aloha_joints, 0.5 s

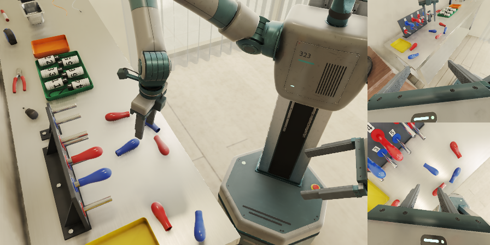R joints -29 131 22 115 -71 72 131, 507 -448 1015, -1 -21 -98, -100 2 1, 58. L joints 56 33 -30 125 -87 85 -7, 512 43 1068, 9 -79 -61, -100 -10 -1, 128. Torso joints 646. Camera 1086 -49 1748, -64 -29 -72, -42 91 0
[0.986, 0.576, -0.517, 2.177, -1.521, 1.491, -0.128, 1.00, -0.508, 2.291, 0.376, 2.003, -1.244, 1.263, 2.288, 0.45, 0.646]

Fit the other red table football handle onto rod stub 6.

[0.988, 0.576, -0.516, 2.176, -1.519, 1.492, -0.127, 1.00, -0.555, 2.325, 0.335, 2.080, -1.172, 1.183, 2.743, 0.45, 0.645]
